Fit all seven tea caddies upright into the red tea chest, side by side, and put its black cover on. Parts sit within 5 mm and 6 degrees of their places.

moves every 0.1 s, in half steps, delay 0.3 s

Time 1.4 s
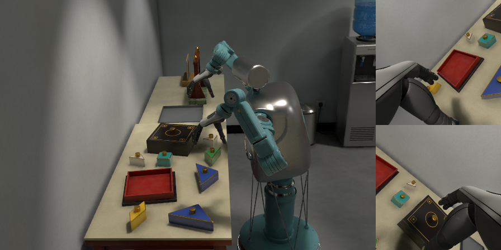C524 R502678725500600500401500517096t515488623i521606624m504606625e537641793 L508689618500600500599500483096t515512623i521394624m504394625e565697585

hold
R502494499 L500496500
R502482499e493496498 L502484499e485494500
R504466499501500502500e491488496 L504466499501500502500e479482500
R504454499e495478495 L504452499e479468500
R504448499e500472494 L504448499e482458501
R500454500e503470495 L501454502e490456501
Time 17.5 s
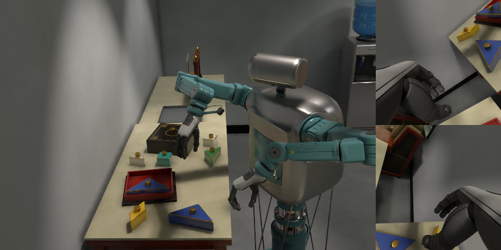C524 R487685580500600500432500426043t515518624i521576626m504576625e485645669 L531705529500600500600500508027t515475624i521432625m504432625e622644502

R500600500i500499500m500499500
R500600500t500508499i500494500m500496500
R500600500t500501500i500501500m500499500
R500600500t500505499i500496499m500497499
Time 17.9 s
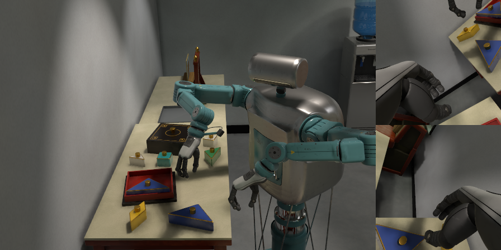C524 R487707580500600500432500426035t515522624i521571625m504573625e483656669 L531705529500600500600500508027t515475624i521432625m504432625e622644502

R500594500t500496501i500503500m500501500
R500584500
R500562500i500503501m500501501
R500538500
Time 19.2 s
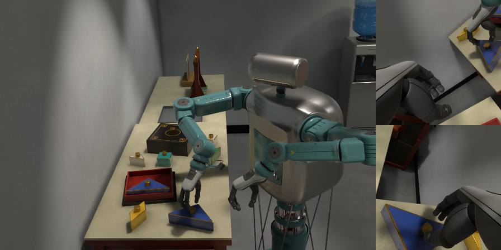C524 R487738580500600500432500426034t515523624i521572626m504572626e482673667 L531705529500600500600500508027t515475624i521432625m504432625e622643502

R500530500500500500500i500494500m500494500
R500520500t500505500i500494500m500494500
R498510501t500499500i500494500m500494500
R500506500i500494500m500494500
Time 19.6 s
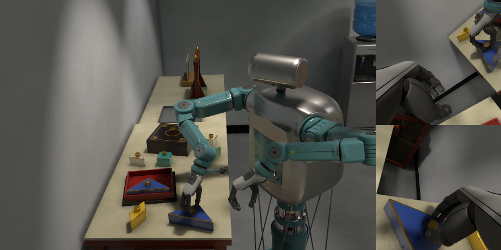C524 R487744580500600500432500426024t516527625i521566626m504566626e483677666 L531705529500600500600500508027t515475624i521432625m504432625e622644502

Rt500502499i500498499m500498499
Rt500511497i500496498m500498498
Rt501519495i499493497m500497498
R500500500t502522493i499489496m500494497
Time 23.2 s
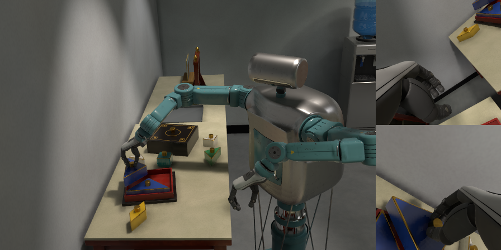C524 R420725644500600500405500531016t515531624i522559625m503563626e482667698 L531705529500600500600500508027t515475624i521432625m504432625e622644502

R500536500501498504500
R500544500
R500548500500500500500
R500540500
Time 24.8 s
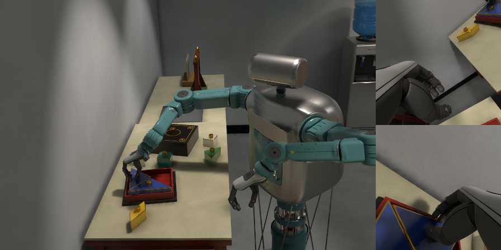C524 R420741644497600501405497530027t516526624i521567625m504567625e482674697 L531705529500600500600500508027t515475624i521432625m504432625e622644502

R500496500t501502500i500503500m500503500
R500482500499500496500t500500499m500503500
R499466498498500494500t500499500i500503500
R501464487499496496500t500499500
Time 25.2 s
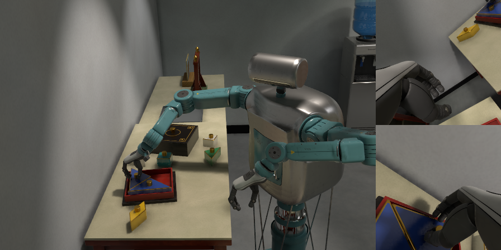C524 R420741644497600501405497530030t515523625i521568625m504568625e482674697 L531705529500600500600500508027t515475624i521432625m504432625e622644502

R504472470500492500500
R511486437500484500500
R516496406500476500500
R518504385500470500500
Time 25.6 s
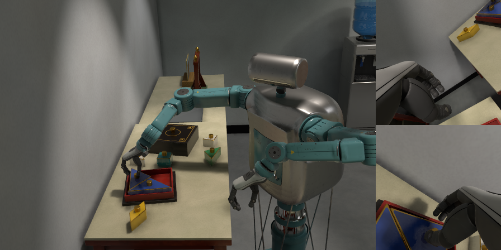C524 R420735642500600500404500528034t515522625i521571625m504571625e482671696 L531705529500600500600500508027t515475624i521432625m504432625e622644502

R521506374500468500500
R522508371500466500500
R521508374500466500500
R519508381500468500500
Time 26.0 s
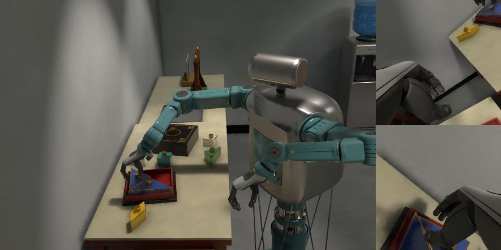C524 R424735622500600500401500510034t515522625i521571625m504571625e481672682 L531705529500600500600500508027t515475624i521432625m504432625e622643502

R518506393500472500500
R513506422498480501500
R509504452498488501500
R504502478499494502500
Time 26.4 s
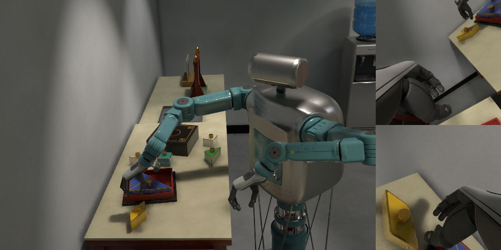C524 R428736599501600501401501489034t515522625i521571625m504571625e482674667 L531705529500600500600500508027t515475624i521432625m504432625e622643502

R500500494
R498500501500500500500
hold
R500500500
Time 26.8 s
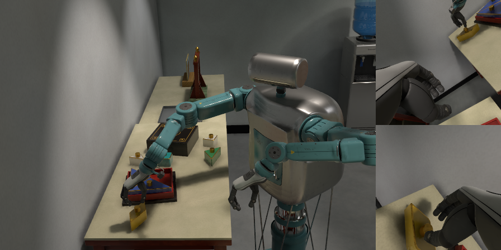C524 R430737587500600500402500478034t515522625i521571625m504571625e485675658 L531705529500600500600500508027t515475624i521432625m504432625e622644502

R502506501
R503514503
R503522503
R502528501
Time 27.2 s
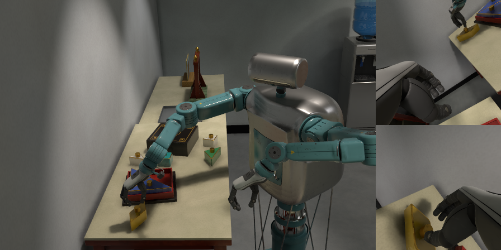C524 R430737587500600500402500478034t515522625i521571625m504571625e485675658 L531705529500600500600500508027t515475624i521432625m504432625e622644502

R501528502t500506500i500495500m500495500
R501524502
R500516500t500506500i500495500m500495500
R500508500t500505500i500495500m500495500
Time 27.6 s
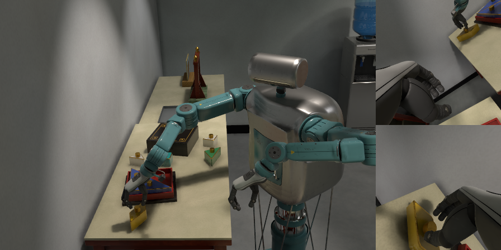C524 R431742587500600500402500478034t515522625i521571625m504571625e485678658 L531705529500600500600500508027t515475624i521432625m504432625e622644502

R500504500t500505500i500495500m500495500
Rt500500499i500495500m500495500
Ri500494500m500500499
Rt500506498i500497499m500498499
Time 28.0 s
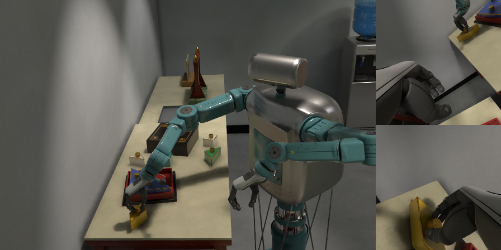C524 R431745587500600500402500478022t515529625i521565626m504565625e486679657 L531705529500600500600500508027t515475624i521432625m504432625e622644502

Rt501515497i500495498m500497499
Rt502521494i500492496m500494498
Rt501516496i500493497m500495498
Rt501514496i499492497m500494498
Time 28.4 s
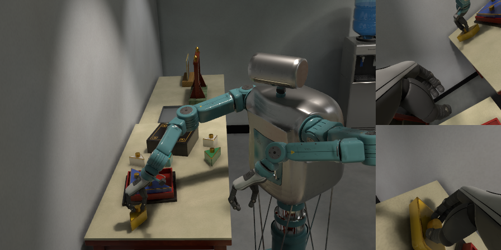C524 R431745588500600500402500478019t515529624i521561626m504563625e486679657 L531705529500600500600500508027t515475624i521432625m504432625e622644502

hold
R500498500
R500482500
R501460502500498500500
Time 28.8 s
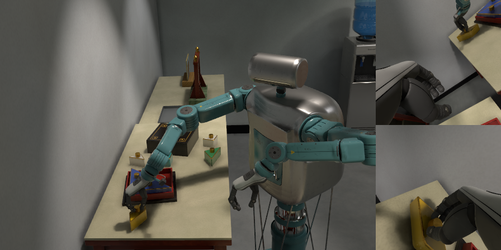C524 R431745587500600500402500478016t516531624i521561625m504564625e486679657 L531705529500600500600500508027t515475624i521432625m504432625e622644502

R506426513500494500500t501515496
R514404529500490500500
R529406558500480500500t501517495i500491497m501493497
R543424586499468498500t501518494i500489497m501492497
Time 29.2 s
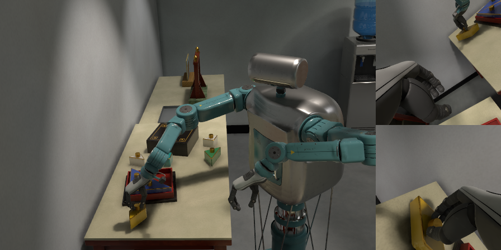C524 R431740588500600500403500477016t516531624i521561625m503564626e484675661 L531705529500600500600500508027t515475624i521432625m504432625e622644502

R550456606499462498500t501519493i499489496
R557482615499458498500
R560498620501456498500
R560502618501456498500e544494643
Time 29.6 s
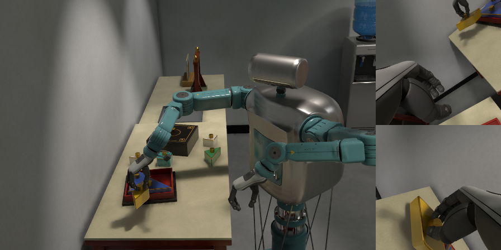C524 R437722602500600500408500461016t516532624i522561625m504564626e481666686 L531705529500600500600500508027t515475624i521432625m504432625e622644502

R556506611501460498500
R551510600499464498500
R537520575499472498500
R524526547500482500500
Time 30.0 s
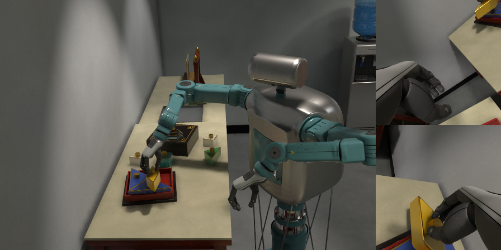C524 R448721623500600500422500438016t515532624i521561625m504564626e486665709 L531705529500600500600500508027t515475624i521432625m504432625e622644502

R510518522
R504508507501498498500
hold
hold
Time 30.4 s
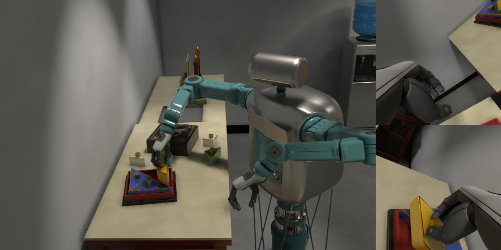C524 R456725640499600500436499423016t515532624i521561625m504564626e496667727 L531705529500600500600500508027t515475624i521432625m504432625e622643502

hold
R504502501503498503500
R506506500504496505500
R506512500504498505500
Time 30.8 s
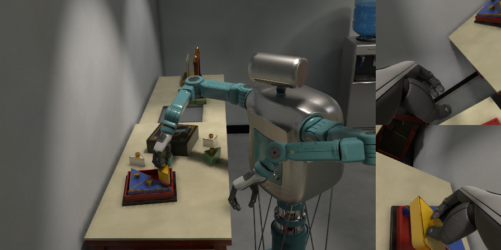C524 R456726640501600500436500423016t515532624i521561625m504564626e496667727 L531705529500600500600500508027t515475624i521432625m504432625e622643502

R504518501
R502532501m501491496
R500542500500498500500
R500548500
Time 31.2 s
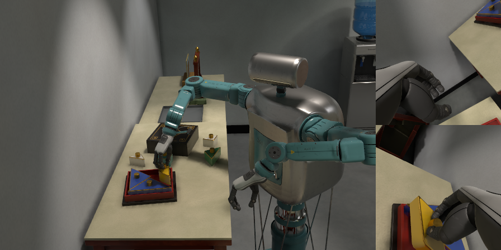C524 R457728641497600502437500422016t515532624i521561625m504564626e496667727 L531705529500600500600500508027t515475624i521432625m504432625e622643502

R500546500
R500536500
R500522500t501514496i500492498m500493498
R500512500t500505499i500497499m500498499
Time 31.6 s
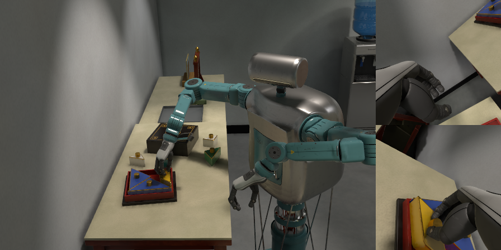C524 R458738641497600502438500421016t515531624i521561625m504564625e495671726 L531705529500600500600500508027t515475624i521432625m504432625e622643502

R498506501t500499500i500501500m500501500
R498504501t500499500i500502500m500501500
Rt500499500i500502500m500502500
Rt500499500i500503500m500503500
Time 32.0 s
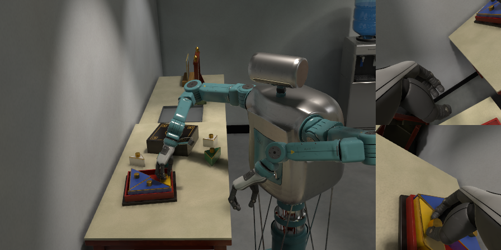C524 R458741641497600502438500421018t515530625i521561625m504564625e495672726 L531705529500600500600500508027t515475624i521432625m504432625e622643502

Rt500497500i500504500m500504500
Rt500497499i500503500
Rm500501500
Rt500499500i500501500
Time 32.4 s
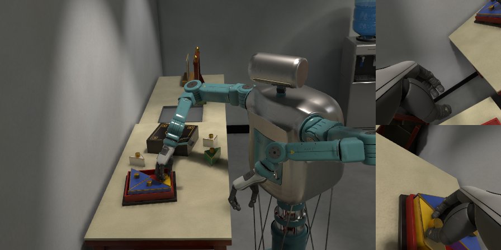C524 R457741641497600502438500421024t515528625i521565625m504567626e495673725 L531705529500600500600500508027t515475624i521432625m504432625e622643502

R500492500498500499500t500496501i500504501m500503500
R500478500497500497500
R496466501496502495500i500504500
R488460501497504497500t500499500
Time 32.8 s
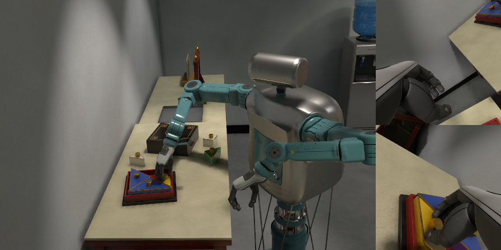C524 R457741641497600502438500421028t515525624i521567625m504569626e495673725 L531705529500600500600500508027t515475624i521432625m504432625e622643502

R470466504498510501500
R446482509500516500500e491490490
R423496513500524500500e484490480
R403498517500530500500
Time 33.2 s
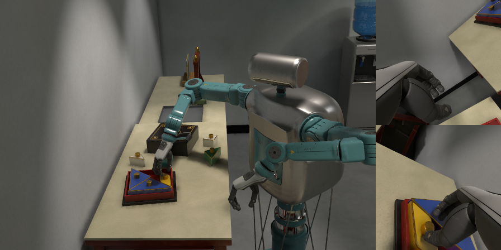C524 R456734641500600500436500423034t515522625i521571625m504572626e495671727 L531705529500600500600500508027t515475624i521432625m504432625e622643502

R397498516500532500500
R405500516500530500500
R425500513501524502500
R450500508501516502500
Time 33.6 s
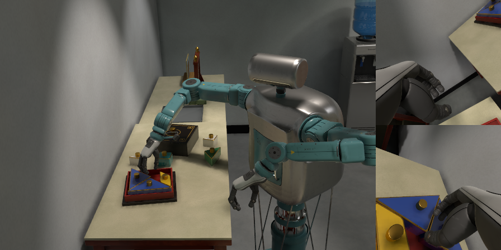C524 R436733644500600500421500438034t515522625i521571625m504572626e491669720 L531705529500600500600500508027t515475624i521432625m504432625e622644502

R474500505501508502500
R490500503
hold
hold
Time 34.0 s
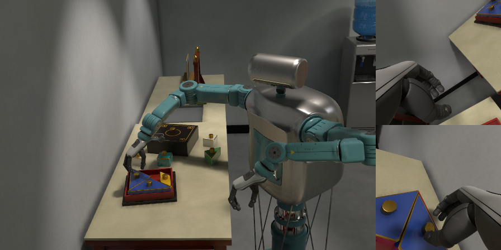C524 R424733646500600500414500448034t515522625i521571625m504572626e488670715 L531705529500600500600500508027t515475624i521432625m504432625e622644502

hold
R500514500
R500526500t500504500i500498500m500497500
R502534499t500506500i500496500m500494500
R502534499t500506500i500496500
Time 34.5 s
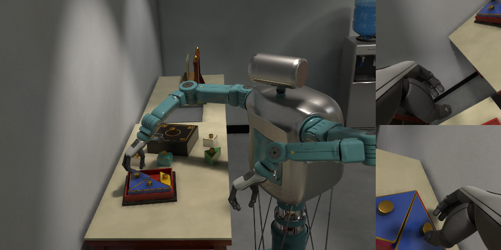C524 R424734646499600500414499449034t515522625i521571625m504572626e488670715 L531705529500600500600500508027t515475624i521432625m504432625e622644502

R500526500t500506500i500496500m500494500
R500516500t500505500i500496500m500494500
Rt500500499i500496500m500494499
R500504500i500496500m500499499
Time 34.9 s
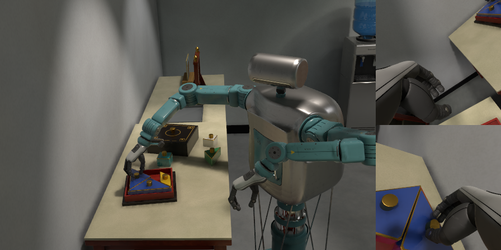C524 R424740646500600500414500448024t515528625i521568625m504566626e488672714 L531705529500600500600500508027t515475624i521432625m504432625e622644502

Ri500496500
Ri500496500
Rt500499500i500499500
Rt500507499i500496499m500497500
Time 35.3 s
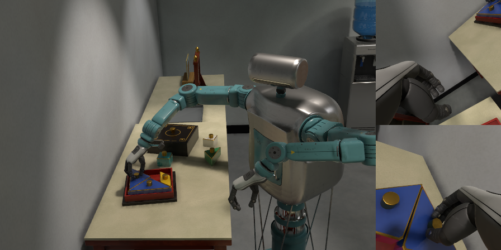C524 R424741646500600500414500449020t515528624i521562625m504564625e488673714 L531705529500600500600500508027t515475624i521432625m504432625e622644502

Rt501514496i499492497m500495498
Rt501516496i499490497m500494498
Ri499491497
R495498497500502500500t501512497i500492497
R488496493501504498500
R485496492
R487496491500502500500
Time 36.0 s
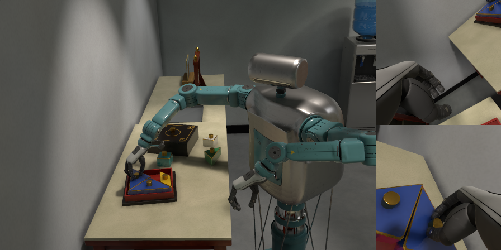C524 R424741646500600500414500449017t516530624i521561625m504563625e488673714 L531705529500600500600500508027t515475624i521432625m504432625e622644502

Rt500506498i500497499m500497499
R498500499t499500500i499500500m500499500
R500502500t500499500i500501500m500501500
R500502500t500499500i500502500m500502500
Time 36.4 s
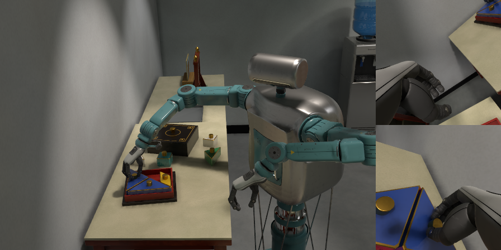C524 R421741644501600501413501450017t516530624i521560625m503563625e486673711 L531705529500600500600500508027t515475624i521432625m504432625e622644502

Rt500498500i500502500m500503500
Rt500498500i500503500m500503500
Rt500498500
Rt500499500i500504500m500502500
Ri500504500
R500498500t500498500i500505500m501503500
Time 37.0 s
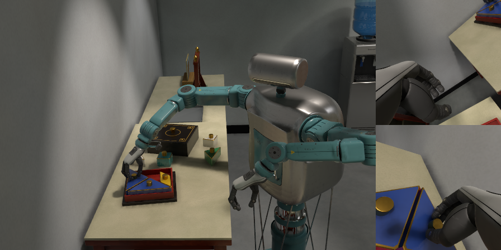C524 R421741645500600501413501450024t515526624i521564625m503567625e486673711 L531705529500600500600500508027t515475624i521432625m504432625e622644502

R500486500t500496500i500505500m501504500
R502474499498500501500
R507462494
R517460485
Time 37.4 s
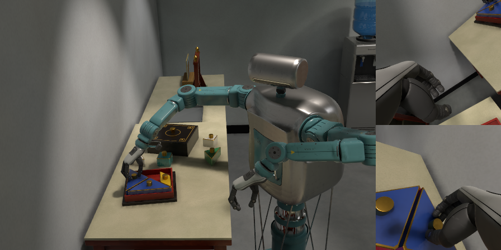C524 R421740644500600500413501450030t515524624i521569625m504570625e487673711 L531705529500600500600500508027t515475624i521432625m504432625e622644502

R537472467500498500500
R556488453500496500500
R566498444500496500500e495492489
R567500442500496500500
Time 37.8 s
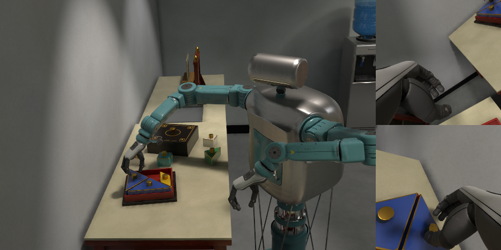C524 R424734642500600500413500450034t515522624i521571625m504571625e487671712 L531705529500600500600500508027t515475624i521432625m504432625e622644502

R552502454
R532500472499498498500
R515500487
hold
